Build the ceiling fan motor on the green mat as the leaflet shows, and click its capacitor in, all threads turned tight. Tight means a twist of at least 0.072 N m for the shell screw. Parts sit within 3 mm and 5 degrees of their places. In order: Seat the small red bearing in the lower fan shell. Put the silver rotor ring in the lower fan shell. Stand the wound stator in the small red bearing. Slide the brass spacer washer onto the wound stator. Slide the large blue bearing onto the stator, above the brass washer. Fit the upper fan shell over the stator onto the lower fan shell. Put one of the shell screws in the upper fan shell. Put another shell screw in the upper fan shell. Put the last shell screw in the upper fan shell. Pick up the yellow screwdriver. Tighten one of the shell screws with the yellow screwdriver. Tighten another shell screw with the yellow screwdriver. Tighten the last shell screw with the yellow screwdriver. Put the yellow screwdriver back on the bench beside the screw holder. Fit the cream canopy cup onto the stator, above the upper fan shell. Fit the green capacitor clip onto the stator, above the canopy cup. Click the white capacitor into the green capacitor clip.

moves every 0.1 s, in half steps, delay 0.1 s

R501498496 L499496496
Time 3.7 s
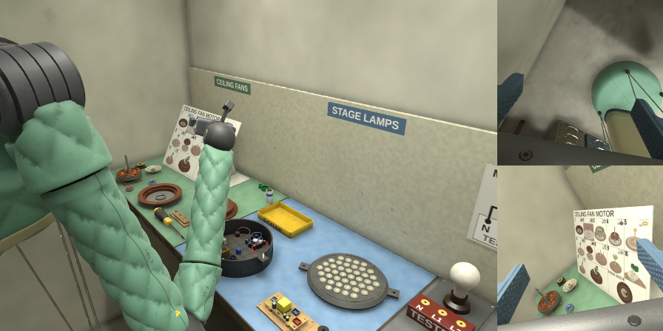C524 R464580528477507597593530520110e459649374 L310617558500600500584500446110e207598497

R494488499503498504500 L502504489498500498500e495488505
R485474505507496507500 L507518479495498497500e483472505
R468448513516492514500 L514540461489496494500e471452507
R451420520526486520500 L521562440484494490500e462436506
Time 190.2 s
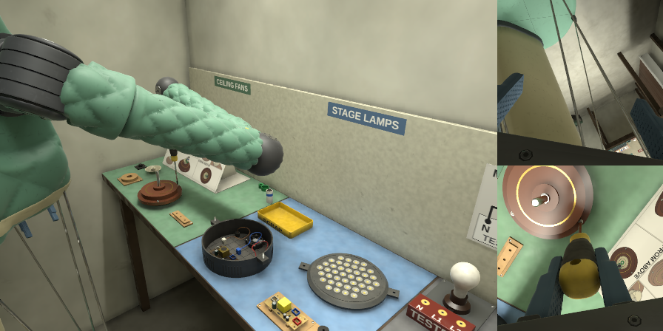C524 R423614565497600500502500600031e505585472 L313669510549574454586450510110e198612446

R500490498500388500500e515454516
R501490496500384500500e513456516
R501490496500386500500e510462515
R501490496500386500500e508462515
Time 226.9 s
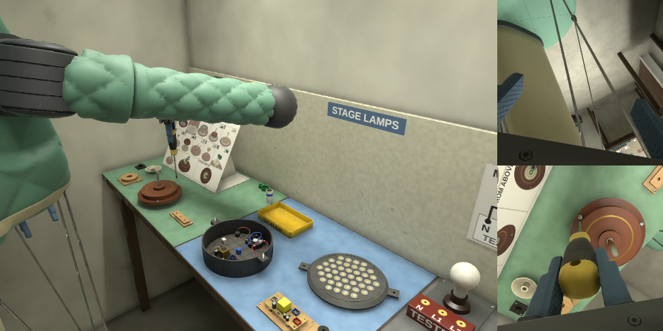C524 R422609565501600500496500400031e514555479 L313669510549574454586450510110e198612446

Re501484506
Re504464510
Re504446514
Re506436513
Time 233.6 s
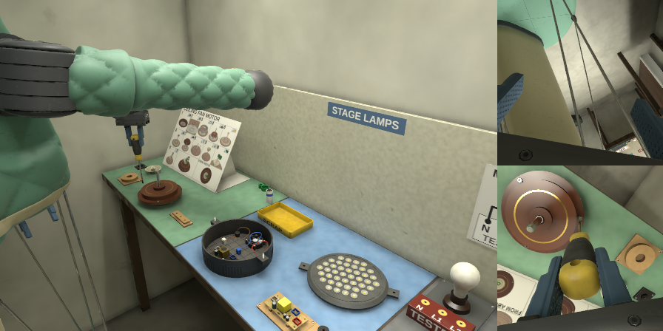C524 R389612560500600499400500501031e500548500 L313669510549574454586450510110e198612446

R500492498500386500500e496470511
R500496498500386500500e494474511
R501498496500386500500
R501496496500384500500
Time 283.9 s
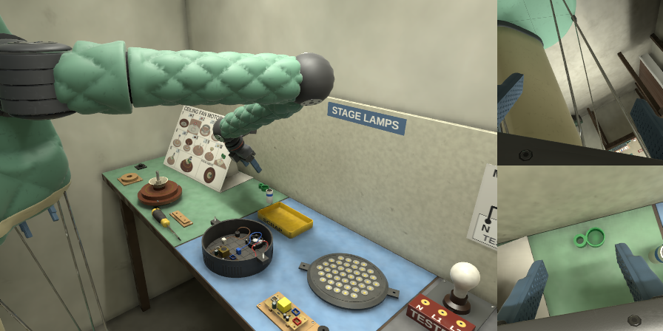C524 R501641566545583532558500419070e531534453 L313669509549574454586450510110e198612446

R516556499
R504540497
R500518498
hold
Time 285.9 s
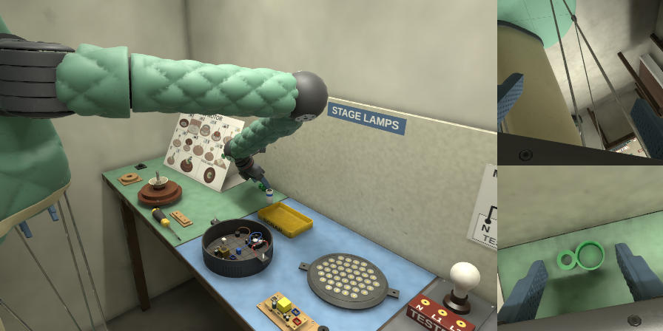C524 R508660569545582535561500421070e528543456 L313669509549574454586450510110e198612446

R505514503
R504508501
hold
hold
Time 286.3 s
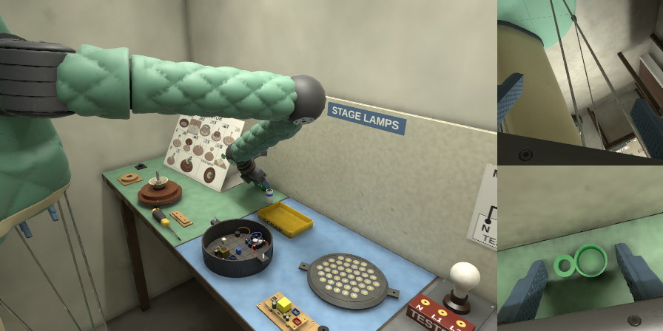C524 R509663570545582535561500421070e527546457 L313669509549574454586450510110e198612446

R500496498500500500460
R500498498500500500460
R500498498500500500460
R500498498500500500490
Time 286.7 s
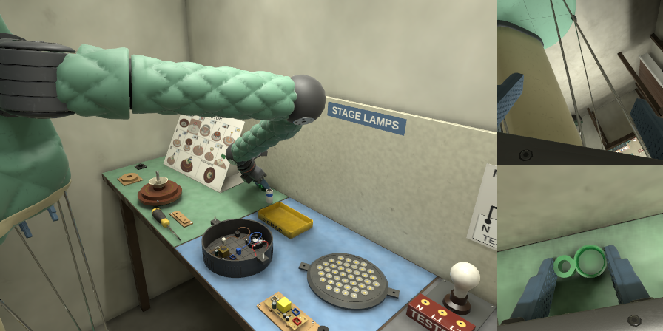C524 R509663570545582535561500421049e527546457 L313669509549574454586450510110e198612446

R500498498500500500490
R500498498502500500490
hold
R500498498500500500500
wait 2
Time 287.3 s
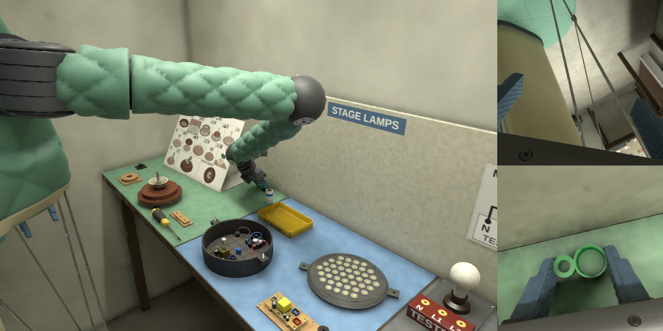C524 R509663570545582535561500421049e528546457 L313669509549574454586450510110e198612446

hold
R500490498
R496478499e499488508
R485456496e503476504
R470436493e504470501
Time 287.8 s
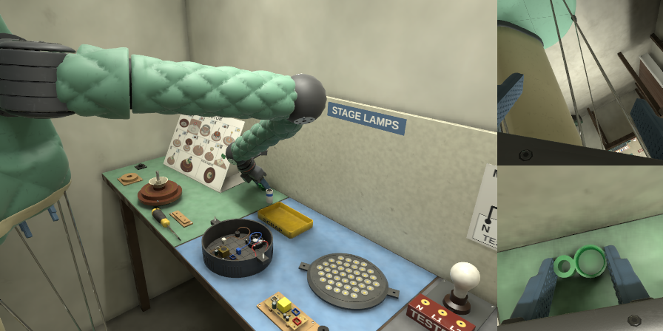C524 R509662570545582535561500421049e528545456 L313669509549574454586450510110e198612446

R451422488e506468497
R435414486e504464501
R429410485e501460508
R427410487
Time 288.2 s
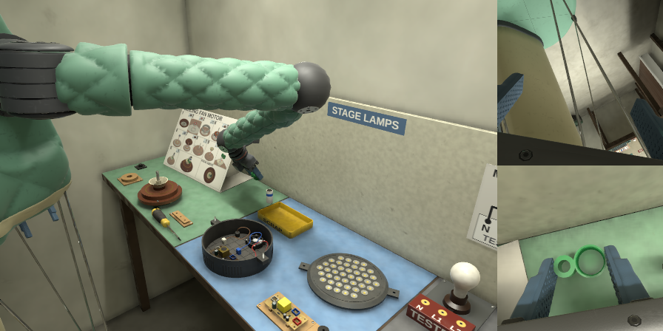C524 R500647568545582535561500421049e529537455 L313669509549574454586450510110e198612446

R425420486
R422430484
R416442483
R408458482
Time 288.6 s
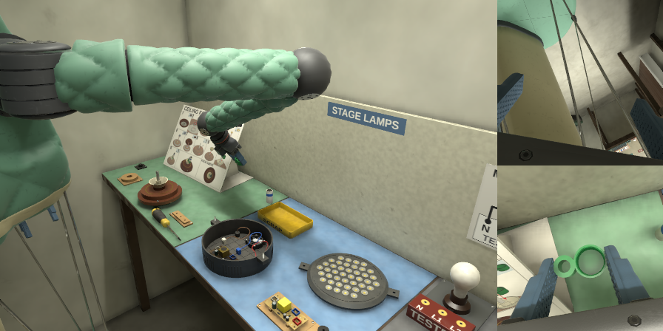C524 R484630565545582535561500421049e529530457 L313669509549574454586450510110e198612446

R398476480
R393488479e473506561
R389496477
R389498477
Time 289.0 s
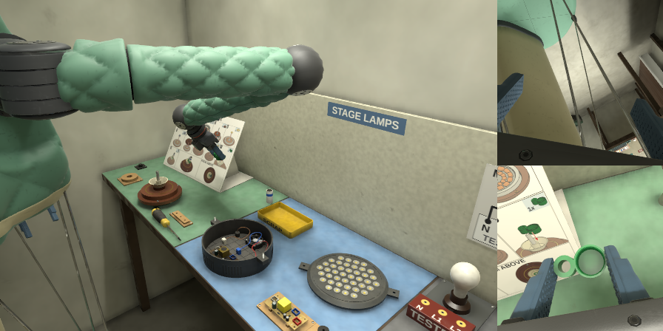C524 R464625561545582535561500421049e526530466 L313669509549574454586450510110e198612446

R389500475
R391496477
R393498477
R389498477e446526578
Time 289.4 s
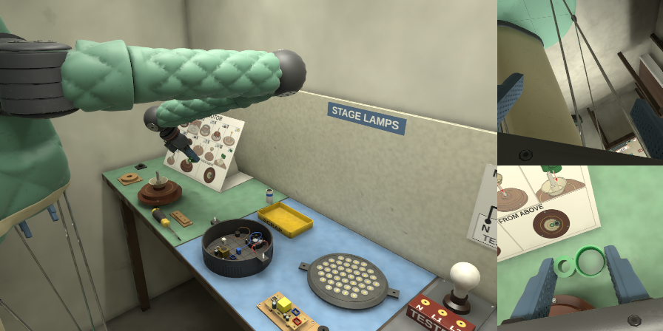C524 R440624557545582535561500421049e518534480 L313669510549574454586450510110e198612446

R391498477e440524579
R393500477
R420516482
R449532488
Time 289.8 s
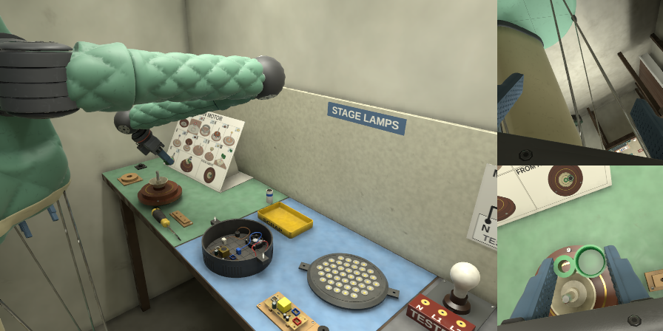C524 R417625552545582535561500421049e505540496 L313669510549574454586450510110e198612446

R476532492
R493522495
hold
hold
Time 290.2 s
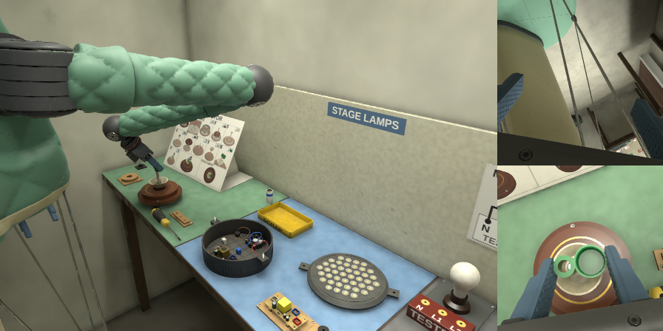C524 R410631551545582535561500421049e500546500 L313669510549574454586450510110e198612446

hold
R500498498
hold
hold
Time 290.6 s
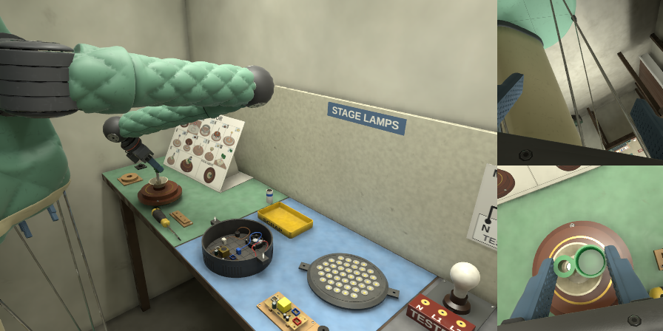C524 R410631551545582535561500421049e500546500 L313669509549574454586450510110e198612446

R503498495
hold
hold
hold
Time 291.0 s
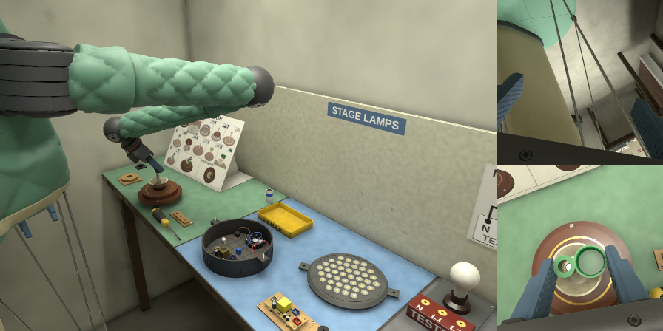C524 R410631551545582535561500421049e500546500 L313669510549574454586450510110e198612446

R502500498
hold
R501502496
R499504496
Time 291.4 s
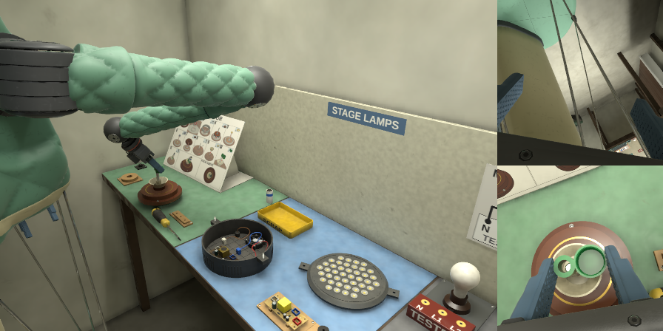C524 R410632551545582535561500421049e500546500 L313669510549574454586450510110e198612446

R499508496
R502510498498500500500
R502512498
R502514498
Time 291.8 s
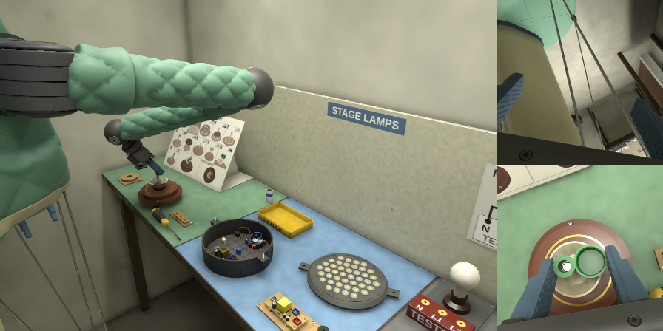C524 R410634551545582534561499421049e500548500 L313669509549574454586450510110e198612446

R501520496
R502526498
R502528498
R502530498498500500500
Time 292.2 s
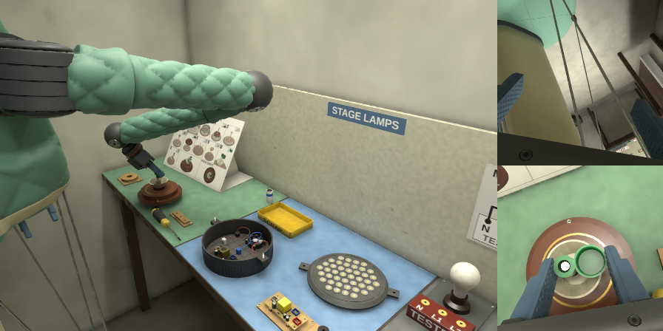C524 R410637550545582535561500421049e500549500 L313669509549574454586450510110e198612446

R502530498
R502530498
R504528497
R504528497
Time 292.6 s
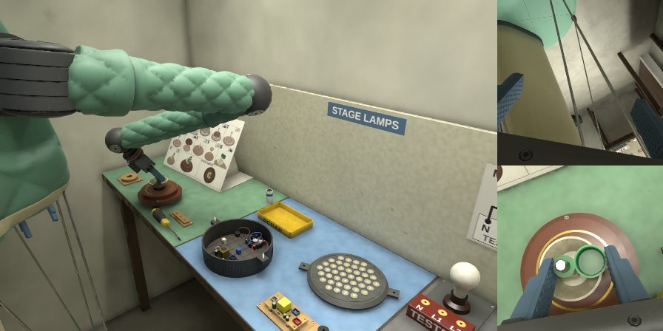C524 R410641550546582535561500421049e499552500 L313669509549574454586450510110e198612446

R504524499
R504520499
R506520499
hold
